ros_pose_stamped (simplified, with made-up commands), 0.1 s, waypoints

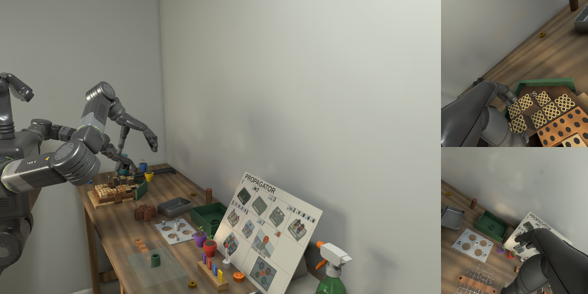R 437 -138 379, 0 0 -100, 99 10 0, 96, tips 15 -12 123, 21 106 124, 4 106 125, -13 107 122, -28 104 102. L 408 459 85, 0 0 -100, -98 -21 0, 55, tips 15 -11 125, 24 -81 126, 6 -81 126, -10 -42 56, -22 -42 51. Base. Camera 364 -1448 713, 27 93 -25, 96 -28 -1
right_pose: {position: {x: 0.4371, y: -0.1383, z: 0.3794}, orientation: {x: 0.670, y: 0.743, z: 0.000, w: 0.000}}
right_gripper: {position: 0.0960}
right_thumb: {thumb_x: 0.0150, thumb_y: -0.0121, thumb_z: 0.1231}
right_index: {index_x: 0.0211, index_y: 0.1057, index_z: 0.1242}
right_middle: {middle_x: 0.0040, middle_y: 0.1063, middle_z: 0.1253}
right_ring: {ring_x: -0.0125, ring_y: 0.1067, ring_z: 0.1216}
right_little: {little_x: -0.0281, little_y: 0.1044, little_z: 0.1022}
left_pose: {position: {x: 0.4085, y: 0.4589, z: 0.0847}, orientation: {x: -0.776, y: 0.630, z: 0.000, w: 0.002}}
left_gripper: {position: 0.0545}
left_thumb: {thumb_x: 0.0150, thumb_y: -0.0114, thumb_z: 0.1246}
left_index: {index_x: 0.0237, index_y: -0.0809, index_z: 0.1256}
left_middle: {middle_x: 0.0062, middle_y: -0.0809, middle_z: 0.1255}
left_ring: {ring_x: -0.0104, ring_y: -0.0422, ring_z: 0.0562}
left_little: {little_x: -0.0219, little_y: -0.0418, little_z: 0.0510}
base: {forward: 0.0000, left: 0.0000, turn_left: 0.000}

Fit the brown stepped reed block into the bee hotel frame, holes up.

right_pose: {position: {x: 0.4372, y: -0.1384, z: 0.3793}, orientation: {x: 0.673, y: 0.740, z: -0.001, w: 0.000}}
right_thumb: {thumb_x: 0.0149, thumb_y: -0.0120, thumb_z: 0.1231}
left_pose: {position: {x: 0.4090, y: 0.4589, z: 0.0785}, orientation: {x: -0.776, y: 0.630, z: 0.002, w: -0.001}}
left_gripper: {position: 0.0395}
left_thumb: {thumb_x: 0.0152, thumb_y: -0.0233, thumb_z: 0.1236}
left_index: {index_x: 0.0228, index_y: -0.0744, index_z: 0.1246}
left_middle: {middle_x: 0.0057, middle_y: -0.0744, middle_z: 0.1245}
left_ring: {ring_x: -0.0106, ring_y: -0.0424, ring_z: 0.0558}
left_little: {little_x: -0.0213, little_y: -0.0413, little_z: 0.0510}
base: {forward: -0.0007, left: -0.0001, turn_left: 0.000}
